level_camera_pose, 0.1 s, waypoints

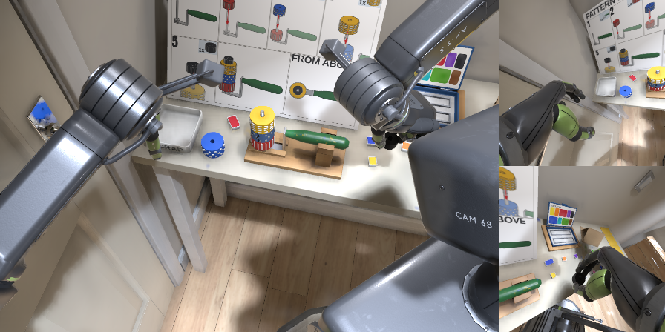R 215 616 435, -1 100 3, 88 -1 48, 19, tips 15 29 124, 23 63 125, 6 63 125, -11 43 56, -22 42 50. L -169 539 397, 0 100 1, 41 1 -91, 62, tips 15 -8 125, 24 -85 125, 6 -85 125, -10 -40 66, -21 -39 60. Base. Camera 1567, -3 85 53, 100 3 0
R554654359499600503588499548019t500500500i500500500m500500500r500500500l500500500 L458635349500600501541501409062t500500500i500500500m500500500r500500500l500500500 B500500500

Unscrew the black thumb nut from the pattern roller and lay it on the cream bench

R554664358500600502587499550004t501510498i500497499m500493498l501498502 Lm500501500r500501499l500500499
